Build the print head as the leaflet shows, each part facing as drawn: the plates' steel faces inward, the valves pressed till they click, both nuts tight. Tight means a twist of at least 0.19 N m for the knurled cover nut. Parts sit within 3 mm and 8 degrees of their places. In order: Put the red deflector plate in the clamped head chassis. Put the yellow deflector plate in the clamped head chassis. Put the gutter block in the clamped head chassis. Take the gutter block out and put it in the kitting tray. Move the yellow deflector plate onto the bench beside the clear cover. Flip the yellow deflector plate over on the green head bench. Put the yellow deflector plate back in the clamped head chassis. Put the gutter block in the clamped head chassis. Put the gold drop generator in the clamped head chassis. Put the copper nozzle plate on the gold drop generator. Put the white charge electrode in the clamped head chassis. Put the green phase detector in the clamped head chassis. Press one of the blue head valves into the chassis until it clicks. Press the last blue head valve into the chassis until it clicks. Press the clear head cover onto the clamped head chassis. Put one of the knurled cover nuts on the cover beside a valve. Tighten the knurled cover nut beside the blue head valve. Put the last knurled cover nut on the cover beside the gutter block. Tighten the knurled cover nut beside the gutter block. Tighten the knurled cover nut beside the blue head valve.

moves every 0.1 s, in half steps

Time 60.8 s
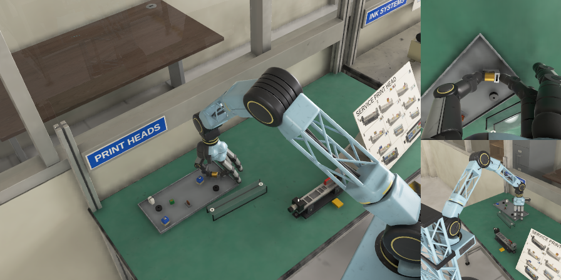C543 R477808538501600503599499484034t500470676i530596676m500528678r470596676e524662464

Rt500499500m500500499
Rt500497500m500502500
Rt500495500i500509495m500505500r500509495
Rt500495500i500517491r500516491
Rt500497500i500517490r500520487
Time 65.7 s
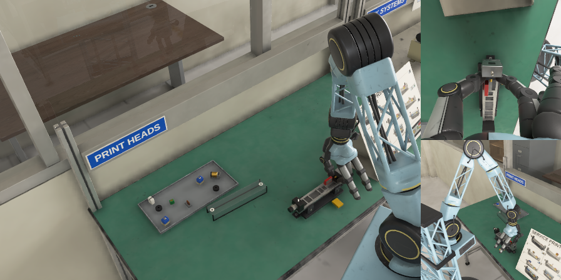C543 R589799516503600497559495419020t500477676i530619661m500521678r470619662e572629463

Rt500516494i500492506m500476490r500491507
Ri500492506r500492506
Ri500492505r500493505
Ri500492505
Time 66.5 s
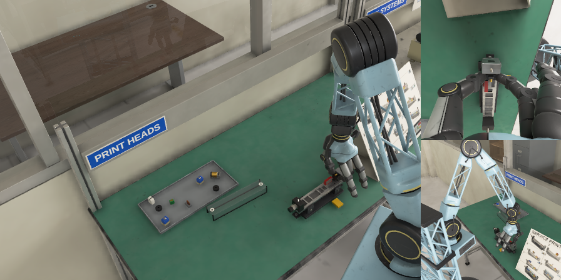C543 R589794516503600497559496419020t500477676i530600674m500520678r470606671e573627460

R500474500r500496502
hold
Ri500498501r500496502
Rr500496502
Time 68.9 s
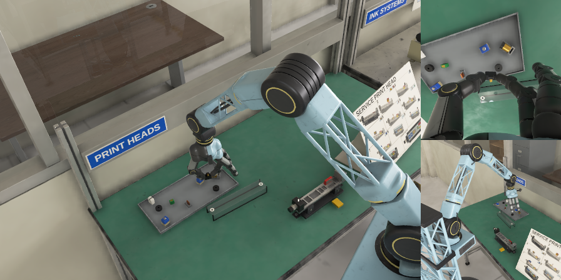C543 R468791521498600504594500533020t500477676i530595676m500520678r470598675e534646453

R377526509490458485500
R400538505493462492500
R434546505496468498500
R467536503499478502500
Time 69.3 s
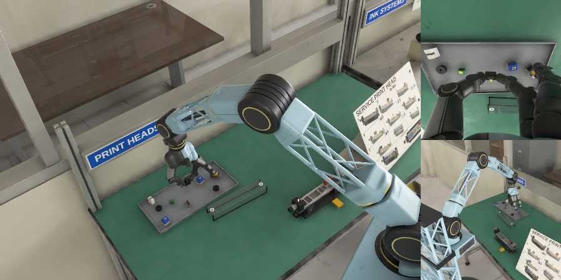C543 R450798522505600499583496555020t500477676i530595676m500520678r470598675e520664460

hold
hold
R502498501
hold
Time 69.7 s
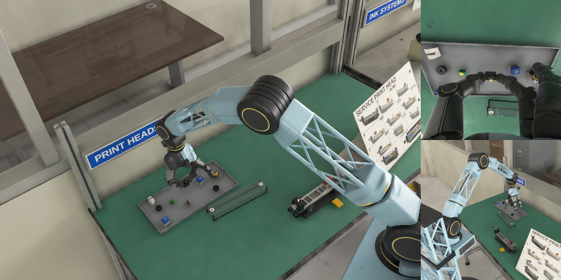C543 R449800522504600500581497559020t500477676i530595676m500520678r470598675e519666461

R500500500
hold
hold
R499520497
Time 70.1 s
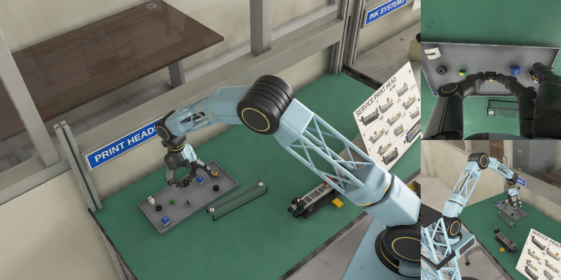C543 R449800522504600500581497558020t500477676i530595676m500520678r470598675e519665461

R498538495498500499500
R497540496
R500528500
R501516498
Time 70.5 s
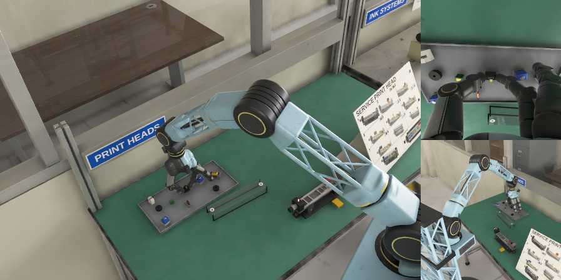C543 R448808522504600499581497559020t500477676i530595676m500520678r470598675e517670463

R501512498
R500506500
hold
hold
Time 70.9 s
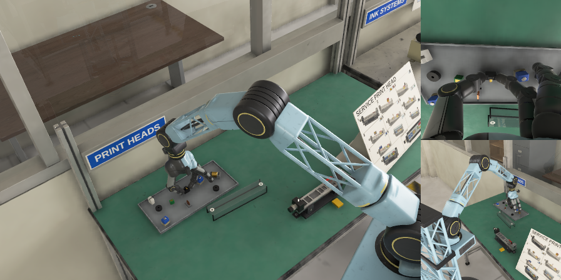C543 R448809522504600499581497559020t500477676i530595676m500520678r470598675e517670463

hold
hold
Rt500508497m500488496r500499500
Rt500501500m500499500r500499500
Rt500499500m500501500r500501500
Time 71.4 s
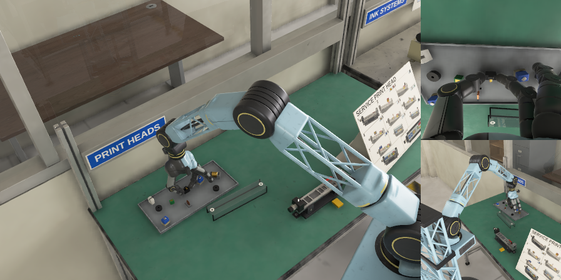C543 R448809522504600499581497559022t500476676i530595676m500522678r470596676e517670463

Rr500501500
Rt500499500
Rt500499500m500501500
Rt500495500i500502499m500505500r500501499
Rt500494500i500515492m500506500r500514492
Ri500517491r500520487
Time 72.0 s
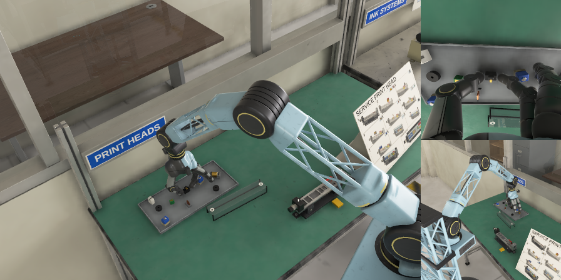C543 R448809522504600499581497559031t500472676i530599674m500526678r470601674e517670463

Rt500498500i500516490m500502500r500520486
Ri500516489
Ri500513490r500508493
Rr500505496
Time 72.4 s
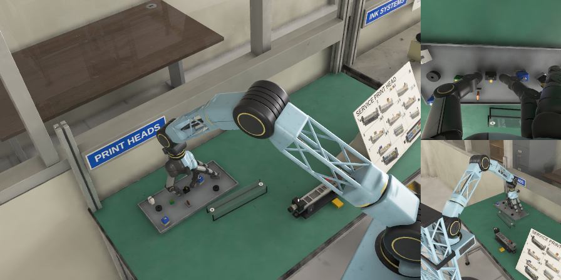C543 R448809522504600499581497559035t500470676i530621660m500528678r470621660e517670463

Ri500503497
Ri500504496
hold
R500480500t500497500m500502500
R500446500i500505496r500501499
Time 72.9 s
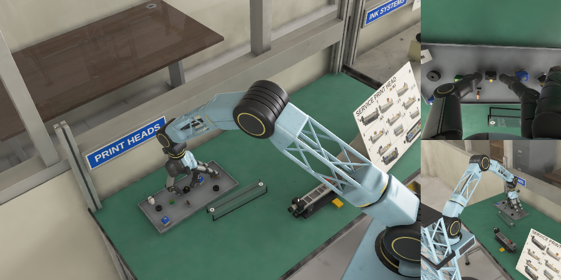C543 R448808522504600499581497559036t500469676i530621660m500528678r470624657e517670462

R521416500i500503497
R554402497501498503500i500503497
R579416497502498505500i500501499
R583452497502500505500
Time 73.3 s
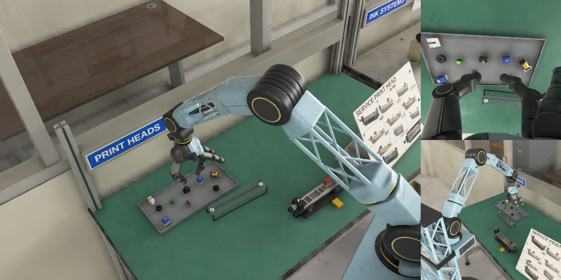C543 R458789521502600500581499559040t500467676i530625657m500530678r470625656e528654458

R564486498
R532500499497500501500
hold
hold
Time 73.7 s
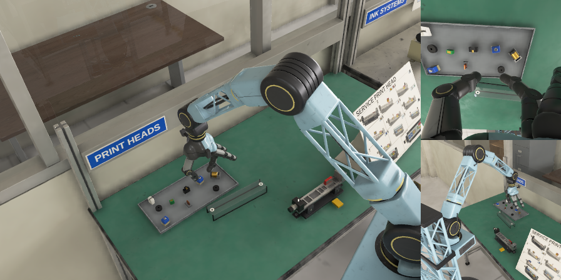C543 R466787521499600500581501559040t500467676i530625657m500530678r470625656e534648458

R500502500501500498500
R500500500
hold
R500500500
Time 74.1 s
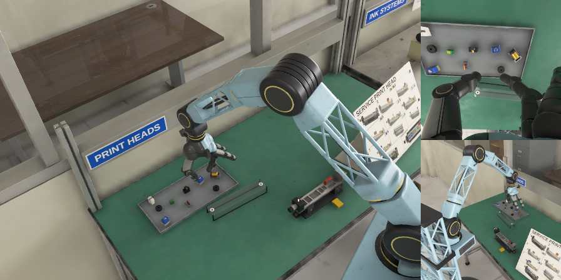C543 R466788521500600500581500559040t500467676i530625657m500530678r470625656e533648457

hold
B496500500
B485500500
B472500500
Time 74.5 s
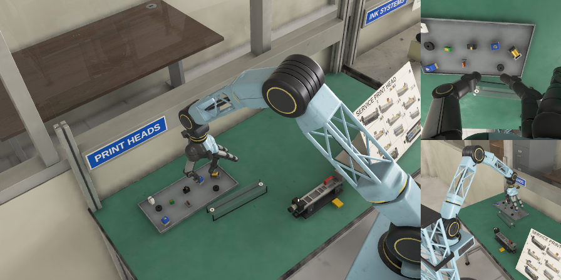C543 R469788519501600500581500559040t500467676i530625657m500530678r470625656e535649456

B466500500
B471500500
B485500500
hold
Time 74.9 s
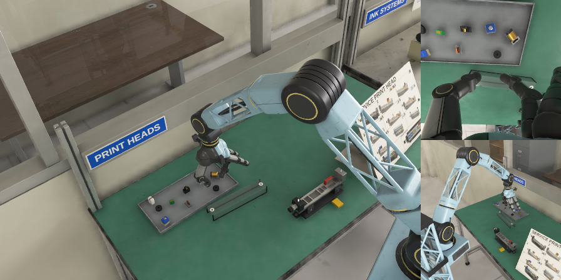C543 R478787513500600500581500559040t500467676i530625657m500530678r470625656e544648449

hold
hold
hold
hold
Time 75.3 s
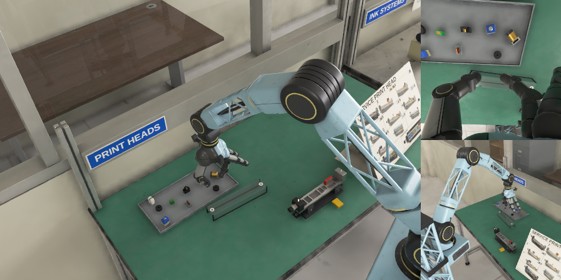C543 R477788513500600500581500559040t500467676i530625657m500530678r470625656e544648449

Rm500501500
Rt500493502m500508502
Rt500474506m500526505
Rt500456504m500545503
Rt500452499m500547498
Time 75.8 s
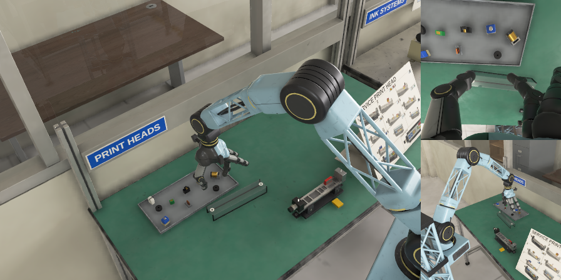C543 R477788513500600500581500559070t500453681i530625657m500547683r470625656e544649449

Rt500461494m500535495
Rt500478494
Rt500489496
hold
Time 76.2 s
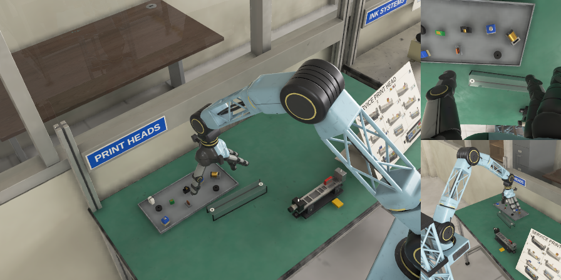C543 R477788513500600500581500559152t500410677i530625657m500589679r470625656e544649449

R503498499t500499499m500500499
R517488498t500504499m500496499
R537478495t500507499m500493499
R558474493500502500500t500509500m500491500
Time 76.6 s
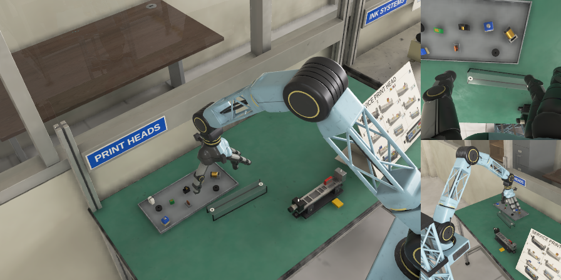C543 R480786512500600500581500559152t500411676i530625657m500586678r470625656e547646448

R573480491t500510500m500490500
R580486490500502500500t500510500m500490500
R583490490t500508500m500489500
R581492489t500506500m500489500
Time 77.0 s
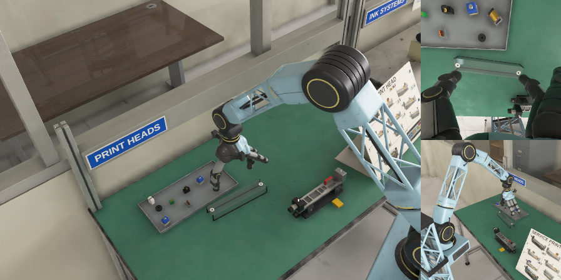C543 R497782510500600500581500558125t500424676i530625657m500572678r470625656e557637445

R579494488t500506500m500489500
R581496489498502499500t500506500m500489500
R583496490t500507499m500489500
R581498489t500508499m500489500
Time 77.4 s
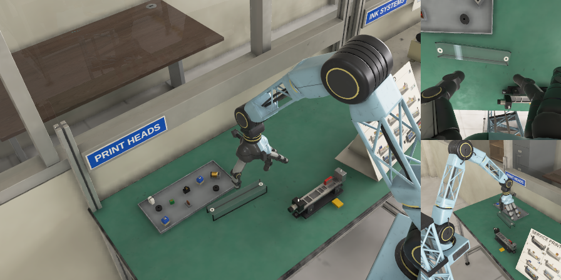C543 R515781508499600500582500557104t500431677i530625657m500558678r470625656e567631443

R581500489t500509500m500489500
R581502489501502498500t500509500m500489496
R581504489t500509500m500488490
R581506489t500509500m500489486
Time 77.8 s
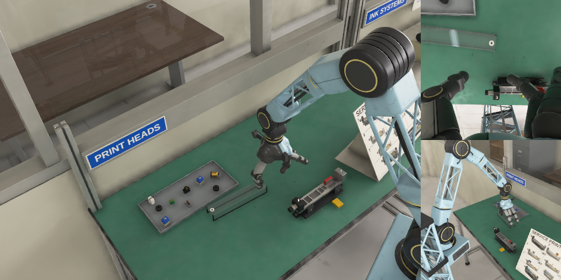C543 R530781506500600501582500557083t500439676i530625657m500546676r470625656e575626441

R581506489t500509500m500490486
R581508489498502499500t500509498m500491491
R579508488t500510494m500496496
R581512489t500511489m500497499
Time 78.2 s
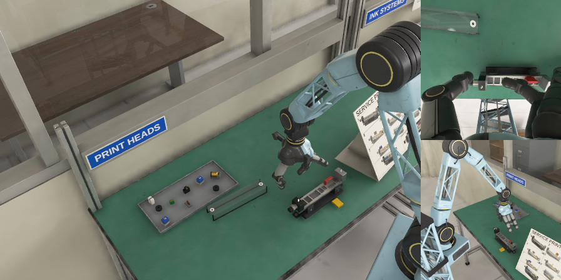C543 R549783503500600500583500556057t500451674i530625657m500532660r470625656e583623440

R579514488t500511486m500497500
R579518488t500510487
R578520490500502500500t500510492
R578522490t500501502i500499501m500496499r500498501
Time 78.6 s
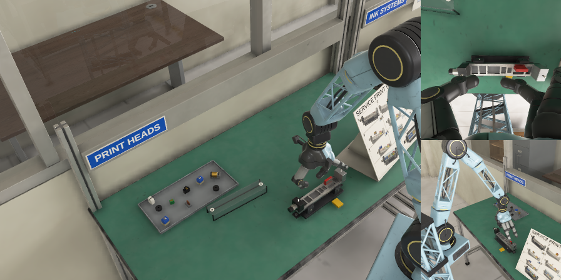C543 R564786501500600500583500556042t500464660i530625657m500529660r470625656e590621441

R575526490t500495504i500499500m500499500r500499500
R571534490t500497499i500499500
R569540489499502497500t500502497i500501499r500501499
R562550490t500504497m500501500r500501500e512516550
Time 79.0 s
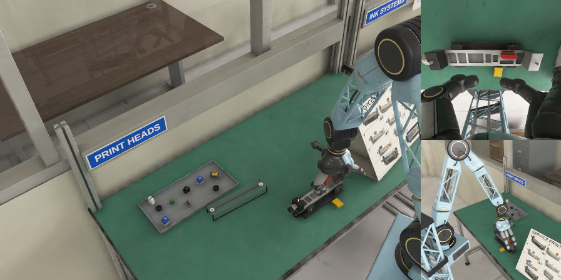C543 R582794498500600500584500555040t500464659i530624657m500528660r470624657e593622446

R549558492500502500500i500501500e511524565
R531558496t500503499
R514546499t500503500
R505528498
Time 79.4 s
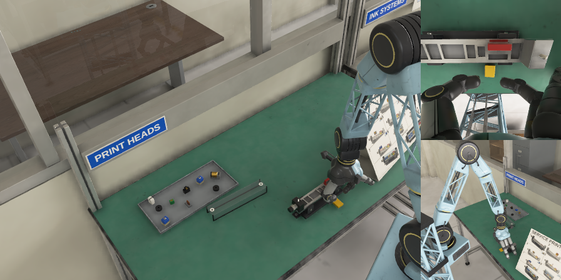C543 R589804497500600500584500554038t500467658i530625656m500528660r470625657e594627459

hold
hold
hold
hold
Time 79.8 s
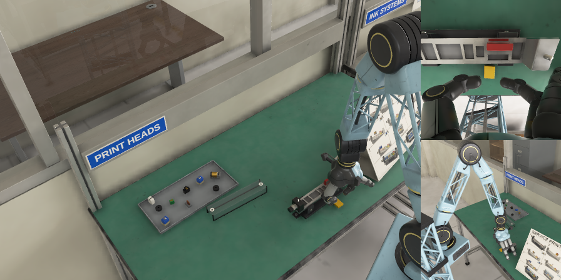C543 R590807497500600500584500554036t500469658i530625657m500528660r470625657e594628460

R498512499502500496500
R496526495504500493500
R495532497
R499528497
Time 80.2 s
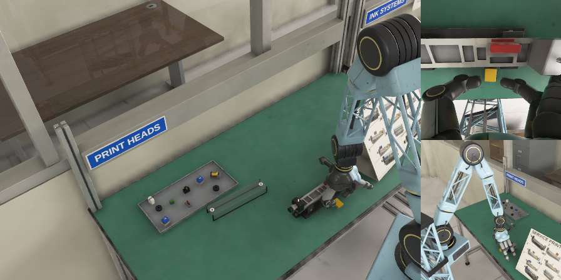C543 R589811497503600501584497554036t500469658i530625657m500528660r470625657e589631463

R502522501
R500518500
R500512500
R500508500
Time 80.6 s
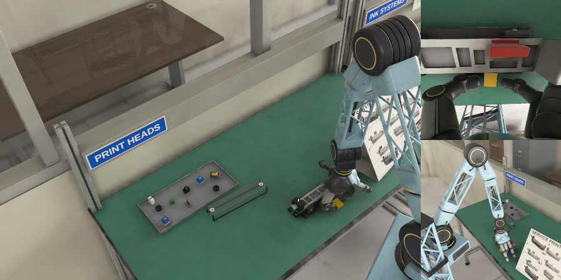C543 R589815497503600501584497554036t500469658i530625657m500528660r470625657e589634468

hold
R500502500
hold
hold
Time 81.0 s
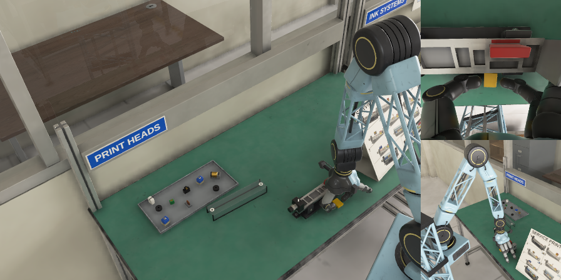C543 R589815497503600501584497554036t500470658i530625657m500528660r470625657e589634468

Rt500502500m500497500
Rt500504500m500495500
Rm500495500
Rt500504500m500495500
Rm500495500
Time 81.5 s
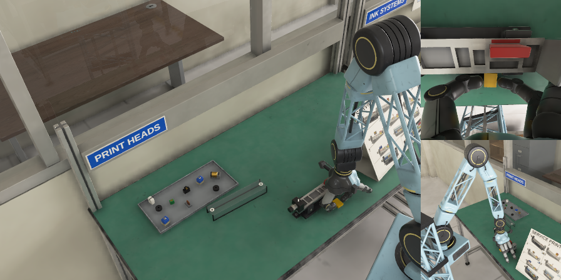C543 R589815497503600501584497554027t500473657i530625657m500523660r470625657e589634468

Rt500503500m500495500
Rt500503500m500495500
Rt500499500m500499500
Rt500500499i500499501m500497498r500498501
Rt500502499i500496504m500495497r500494505
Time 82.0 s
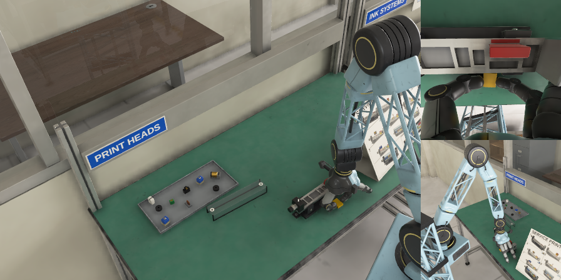C543 R589816497503600501584497554022t500474657i530624657m500519660r470623658e589634468

Rt500504498i500491507m500493496r500493506
Ri500491507m500494497r500492506
Rt500503500i500492506m500496499r500492506
Ri500492506r500492506
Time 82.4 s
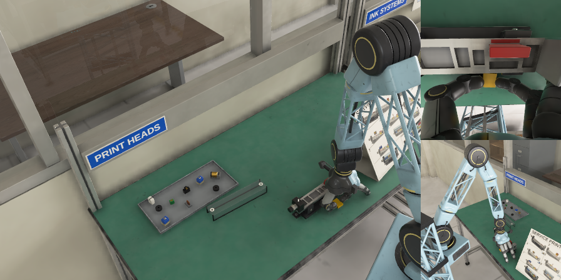C543 R589816497503600502584497554021t500475657i530616664m500519659r470615665e589634468

Ri500492505r500492505
Rt500503499i500494504r500493505
R498502499500500500500
Ri500495503m500495498
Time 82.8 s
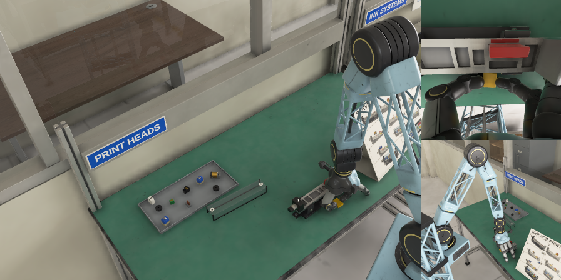C543 R589815497504600502584496554021t500475658i530613666m500519660r470612667e587634467

hold
Rt500503499r500497502
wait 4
R498500499
R498496499
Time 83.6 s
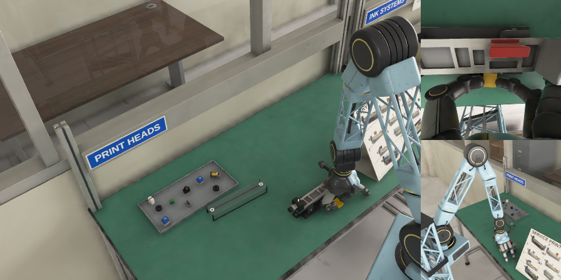C543 R589815497504600502584495554020t500475658i530611667m500519660r470611667e587634467

R498492499
R501488498
R501484498
R500480500
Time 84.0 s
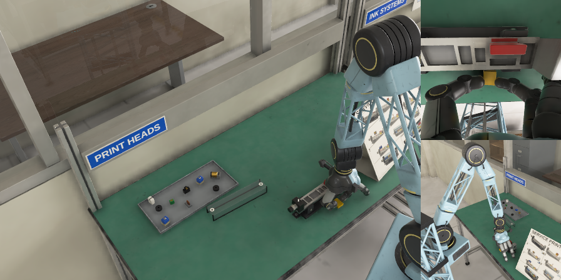C543 R589813497504600502584496554019t500476657i530608669m500517659r470609669e588632465

R499480502t500504499i500498501m500494498r500498501
R500482500i500496503r500497502
R500486500t500505498i500493504m500493497r500495503
Rt500504498i500492504m500495498r500494503
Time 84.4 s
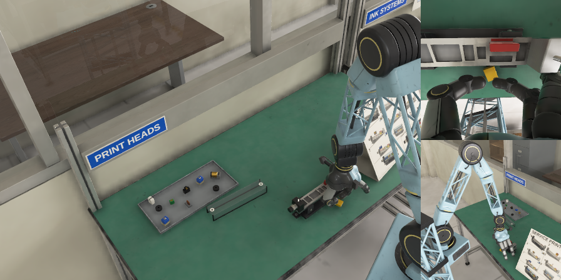C543 R589809497503600502584496554010t500479657i530605671m500512657r470606671e589629461

Rt500500501i500520485m500502502r500518486
Rt500502502i500523484m500500503r500521485
Rt500504502m500499503
Rt500505501m500497501
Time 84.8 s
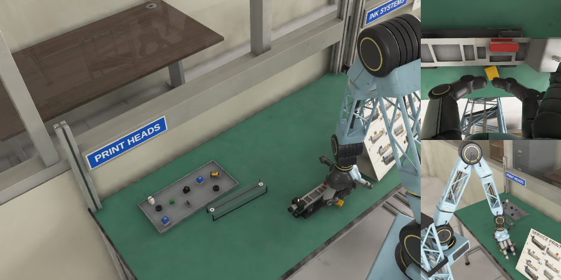C543 R589809497503600502584496554007t500481658i530623658m500511660r470624658e589629460

Rt500506500m500495500
Rt500502500m500499500
R501500503t500497500m500507500
R505498507t500493500m500512500
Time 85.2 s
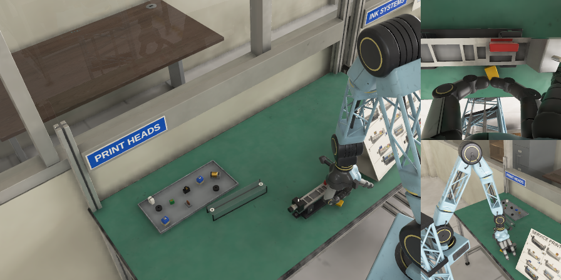C543 R589809497503600502584496554002t500485658i530624657m500510660r470625657e589629461

R505500507t500490500m500513500
Rt500488501m500513500
R500502500500502500500t500488500m500512500
R500500500t500491500
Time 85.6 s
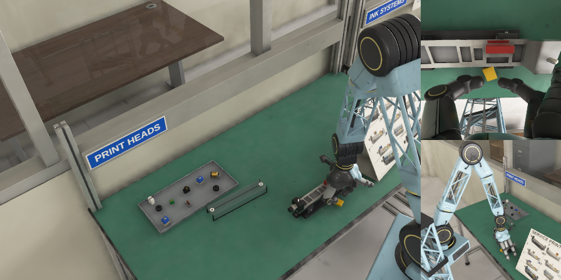C543 R590809498503600502584496554026t500475658i530624657m500524660r470625657e589630461

hold
R500502500
R500504500
R500506500
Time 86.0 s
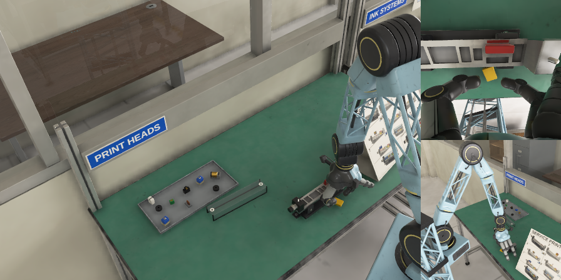C543 R590810498503600502584496553039t500468658i530624657m500530660r470625657e589630462

R500508500
R500510500
R500514500
R500516500
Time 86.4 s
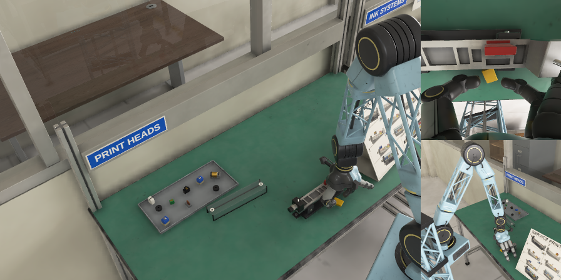C543 R590811498503600502584496553040t500467658i530624657m500530660r470625657e589631464

R500516500
R500514500
R500512500
R500510500
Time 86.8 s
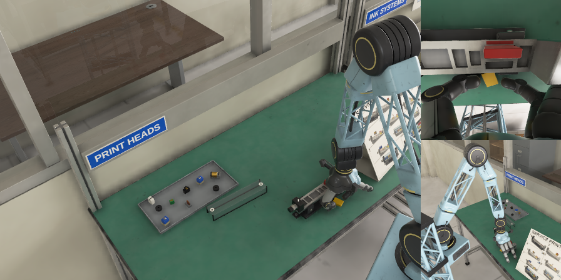C543 R590815498503600502585496553040t500467658i530624657m500530660r470625657e588634468

R500508500
hold
hold
Rt500501501
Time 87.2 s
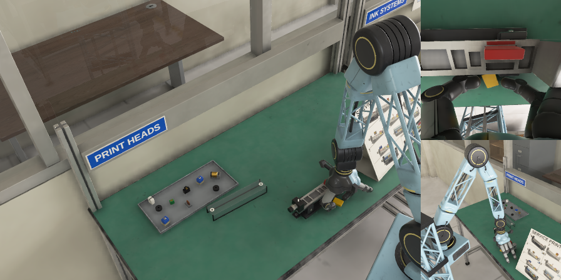C543 R590816498503600502584497553039t500468657i530624657m500530660r470625657e589634469

R502502501t500505500m500496500
R502500501t500508500m500493500
Rt500511500m500490500
Rt500510501m500490500
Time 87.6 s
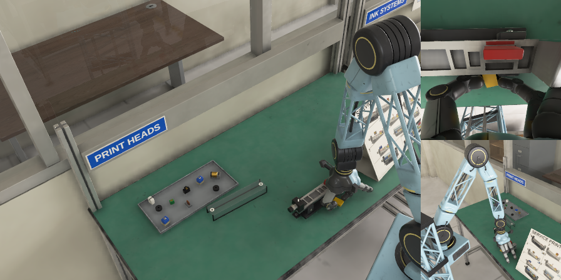C543 R590816498503600502584496553024t500476657i530624657m500523660r470625657e589634468

Rt500498500i500499501m500498499r500499501
Rt500497499i500494505m500498498r500496504
Rt500500498i500493506m500495497r500493506
Rt500502499i500492506m500496499r500492506
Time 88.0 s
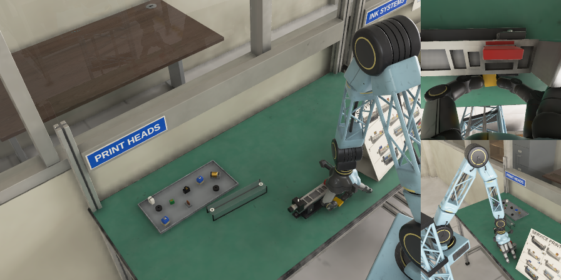C543 R590816498503600502585496553023t500475657i530619662m500521659r470620661e589634468

Ri500492506r500494505
Ri500492506r500493505
Ri500492505r500493505
Ri500492505r500496503
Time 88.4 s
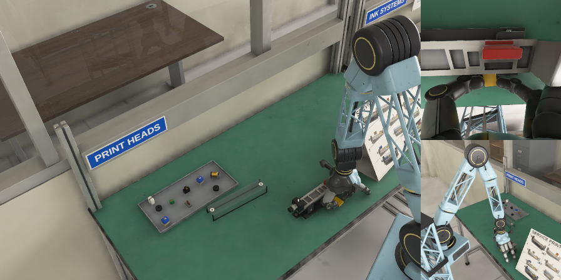C543 R590815498504600502585496553022t500475657i530612666m500521660r470613666e588634468

R500500496499502502500t500503499m500497499r500496503
R503500490499506502500i500494504
R507500488499510502500i500494504r500498501
R508502486497514501500t500502500
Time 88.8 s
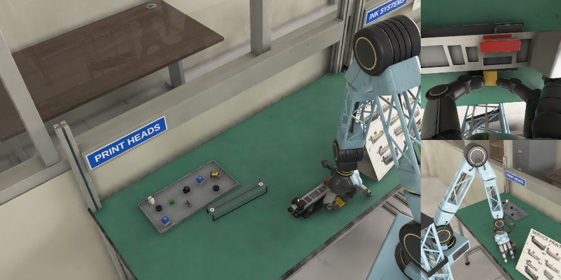C543 R591815497504600503586496550021t500476657i530609668m500520659r470611668e589633467

R509502487497516501500r500499501
R509504487499516502500m500497499r500497502
R506504489
Rr500501499
